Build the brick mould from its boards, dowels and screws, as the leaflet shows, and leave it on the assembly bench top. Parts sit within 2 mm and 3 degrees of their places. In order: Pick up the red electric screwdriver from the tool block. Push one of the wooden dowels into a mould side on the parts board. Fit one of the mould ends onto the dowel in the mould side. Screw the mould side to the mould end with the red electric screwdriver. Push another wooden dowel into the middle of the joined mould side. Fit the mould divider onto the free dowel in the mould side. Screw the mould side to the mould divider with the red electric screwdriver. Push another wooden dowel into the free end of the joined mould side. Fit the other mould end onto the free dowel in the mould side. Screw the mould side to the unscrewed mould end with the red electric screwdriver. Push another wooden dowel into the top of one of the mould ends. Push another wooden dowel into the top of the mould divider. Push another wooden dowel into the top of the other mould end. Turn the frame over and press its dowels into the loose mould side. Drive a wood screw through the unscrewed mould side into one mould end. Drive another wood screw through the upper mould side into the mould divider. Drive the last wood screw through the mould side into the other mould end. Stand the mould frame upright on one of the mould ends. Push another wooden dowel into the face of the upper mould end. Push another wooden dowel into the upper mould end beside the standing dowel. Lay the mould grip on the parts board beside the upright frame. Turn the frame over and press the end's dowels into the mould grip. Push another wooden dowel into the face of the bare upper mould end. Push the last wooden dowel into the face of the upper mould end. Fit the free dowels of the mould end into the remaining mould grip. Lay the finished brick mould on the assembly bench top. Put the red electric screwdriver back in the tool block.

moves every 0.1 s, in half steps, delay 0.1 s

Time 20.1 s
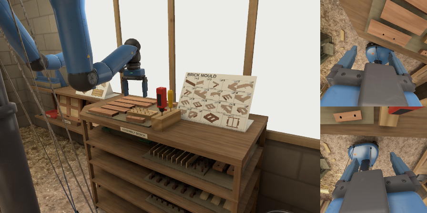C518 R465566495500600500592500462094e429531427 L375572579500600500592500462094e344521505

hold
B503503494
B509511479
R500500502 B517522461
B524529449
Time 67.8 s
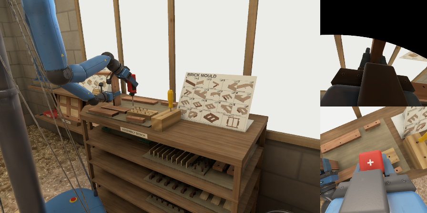C518 R455564560551572548569500427046e393530458 L416590623554500584416501554022e339530546

R500502502
R500504500
R500506500
R498508500
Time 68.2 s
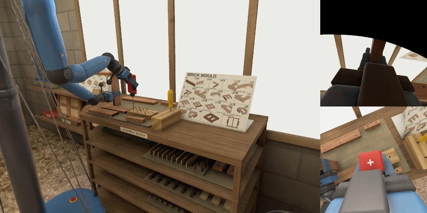C518 R455566560551572548569500427046e393530459 L416590623554500584416501554022e339530546

R498508500
R498506498
R500504498
hold
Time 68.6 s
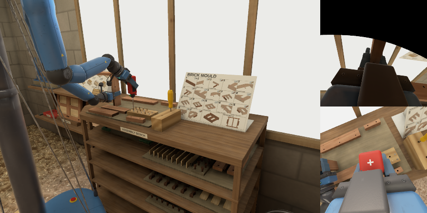C518 R455567560551571548569500427046e393530458 L416590623554500584416501554022e339530546

hold
hold
hold
hold
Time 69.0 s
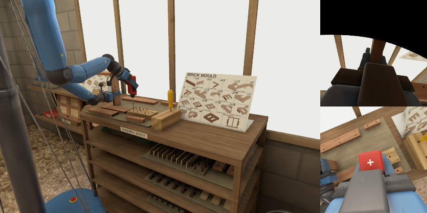C518 R455567560551571548569500427046e393530458 L416590623554500584416501554022e339530546

R500492500
R500484500
R500474502
R500472502
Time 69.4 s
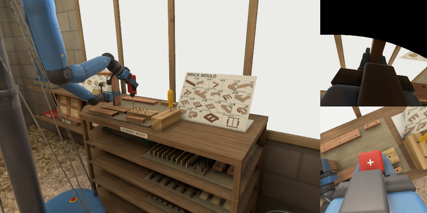C518 R455564560551572548569500427046e393530459 L416590623554500584416501554022e339530546

R498474500
R498474500
R498464502
R496452507498498500500
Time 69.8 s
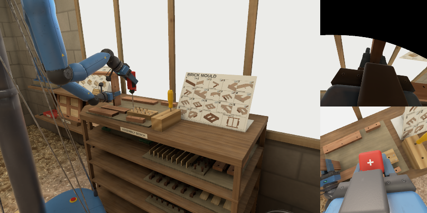C518 R455558560551572548569500427046e394530459 L416590623554500584416501554022e339530546

R487448522493488503500
R475444540489476504500
R465438558486466507500
R458432569486458509500
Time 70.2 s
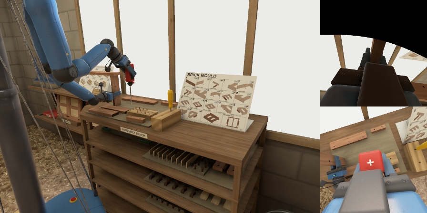C518 R450546568540577550580497440046e398528469 L416590623554500584416501554022e339530546

R458428571486454509500
R456428570488454508500
R452428569490450508500
R448430569492446508500
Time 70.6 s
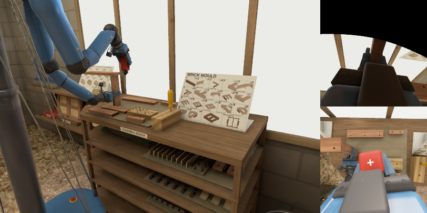C518 R440531584517584552596498472046e405521488 L416590623554500584416501554022e338530546

R447436564494442507500
R446442558497440505500
R448448552499440506500
R447450548503440507500
